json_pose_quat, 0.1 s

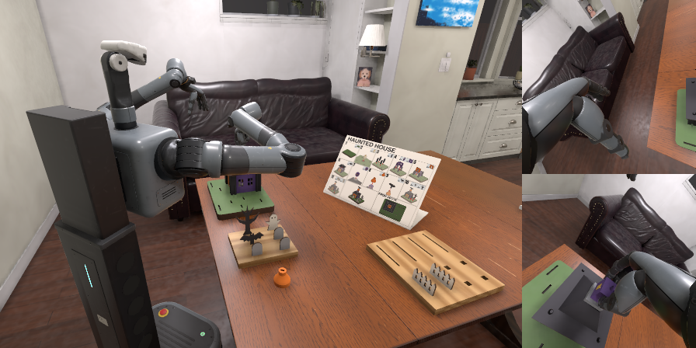R 561 -88 224, 3 1 -100, 69 73 3, 30, tips 17 23 123, 26 70 125, 6 69 124, -14 43 57. L 583 167 371, 0 0 -100, -100 0 0, 96, tips 17 13 122, 29 -106 123, 6 -107 125, -18 -107 121. Base. Camera -508 -747 673, 81 42 -42, 46 -89 1
{"right": {"position": [0.561, -0.088, 0.224], "rotation": [0.013, 0.369, 0.929, 0.009], "gripper": 0.030, "thumb": [0.017, 0.023, 0.123], "index": [0.026, 0.070, 0.125], "middle": [0.006, 0.069, 0.124], "ring": [-0.014, 0.043, 0.057]}, "left": {"position": [0.583, 0.167, 0.371], "rotation": [0.000, 0.707, -0.707, 0.000], "gripper": 0.096, "thumb": [0.017, 0.013, 0.122], "index": [0.029, -0.106, 0.123], "middle": [0.006, -0.107, 0.125], "ring": [-0.018, -0.107, 0.121]}, "base": [0.000, 0.000, 0.000]}

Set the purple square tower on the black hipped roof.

{"right": {"position": [0.561, -0.088, 0.221], "gripper": 0.015, "thumb": [0.022, 0.059, 0.110], "index": [0.024, 0.052, 0.119], "middle": [0.006, 0.053, 0.117], "ring": [-0.013, 0.043, 0.057]}, "left": {"position": [0.582, 0.167, 0.371]}}
